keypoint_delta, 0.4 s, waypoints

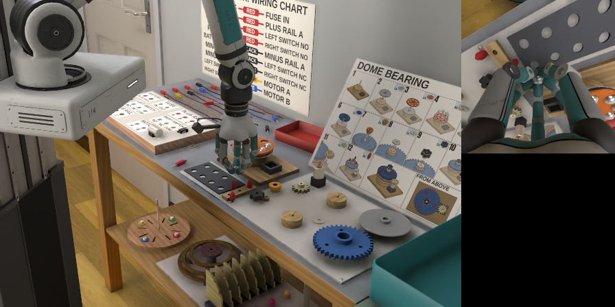R 14 640 1295, 0 100 0, 66 0 75, 16, tips 0 -15 146, 14 -5 147, 10 13 146, -10 13 146, -15 -5 146. Base. Camera 682, 0 42 91, 100 0 0

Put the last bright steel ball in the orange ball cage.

R563408618516500508486500492t500508496i488504493m492490493r506491494l512504493
